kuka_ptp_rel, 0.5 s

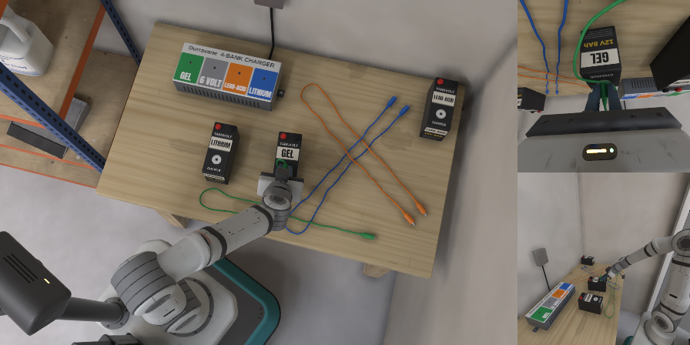R joints 16 -1 133 67 31 -97, 513 -20 114, 60 32 -73, -45 89 1, 14. Torso joints 369. Base. Camera 188 -281 1538, 19 21 -96, 61 -79 -6

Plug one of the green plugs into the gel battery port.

PTP_REL {A1 0.01, A2 0.10, A3 -0.04, A4 -0.38, A5 -0.27, A6 0.27}
GRIP(24.6)
